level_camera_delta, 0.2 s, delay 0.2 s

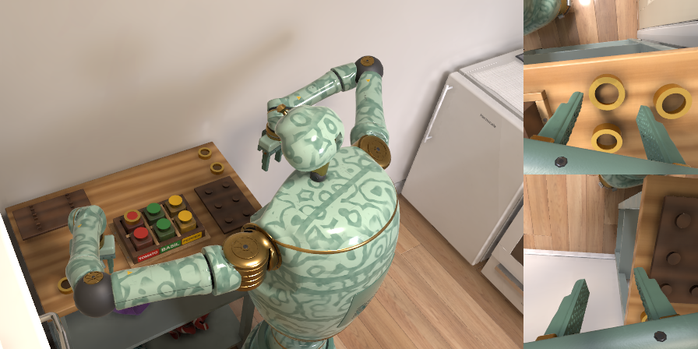R 156 1246 1285, -1 100 0, -67 -1 -75, 53. L -323 1322 894, 0 100 1, -98 1 -21, 62. Base. Camera 2238, 7 71 70, 100 -10 0

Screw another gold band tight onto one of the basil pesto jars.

R500500500 L500503500500500500500 B500500500
